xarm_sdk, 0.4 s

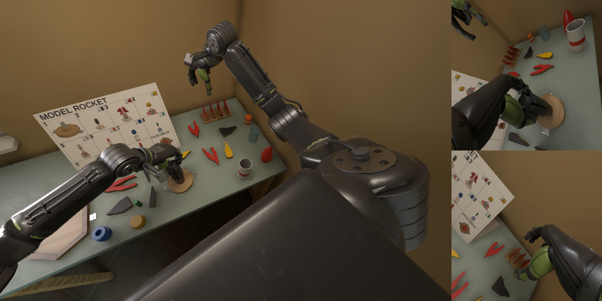R 600 -276 274, 1 -1 -100, 98 18 1, 72, tips 15 4 124, 24 90 125, 6 91 125, -10 40 66, -21 39 60. L 432 -43 131, 1 0 -100, -49 87 0, 43, tips 15 -14 124, 24 -73 126, 7 -72 126, -10 -43 56, -22 -41 51. Base. Camera 83 -41 674, 46 -31 -83, -56 -83 0
right.set_servo_cartesian([600.4, -276.3, 273.8, 179.6, 0.5, 100.2])
right.set_gripper_position(638)
right.move_thumb(15.0, 3.6, 124.4)
right.move_index(23.6, 90.5, 125.5)
right.move_middle(6.0, 90.8, 125.4)
right.move_ring(-9.6, 39.8, 66.2)
right.move_little(-20.9, 39.3, 59.8)
left.set_servo_cartesian([431.7, -42.6, 130.9, -179.9, 0.5, -150.9])
left.set_gripper_position(381)
left.move_thumb(15.3, -14.5, 124.4)
left.move_index(24.0, -73.1, 125.5)
left.move_middle(6.6, -72.0, 125.5)
left.move_ring(-9.9, -42.8, 56.0)
left.move_little(-21.7, -41.4, 51.2)
base.move(0.0, 0.0, 0.0)

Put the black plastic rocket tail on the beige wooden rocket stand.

right.set_servo_cartesian([600.5, -276.1, 273.8, 179.6, 0.5, 100.2])
right.move_thumb(15.1, 3.3, 124.4)
right.move_index(23.6, 90.7, 125.5)
right.move_ring(-9.7, 39.7, 66.2)
right.move_little(-20.6, 39.3, 59.9)
left.set_servo_cartesian([431.9, -42.3, 124.0, -179.8, 0.6, -150.9])
left.set_gripper_position(252)
left.move_thumb(16.8, -37.1, 120.3)
left.move_index(22.6, -61.6, 123.3)
left.move_middle(6.3, -60.5, 122.1)
left.move_ring(-10.0, -42.2, 56.2)
left.move_little(-21.4, -41.4, 51.2)
base.move(-0.3, -0.1, 0.0)
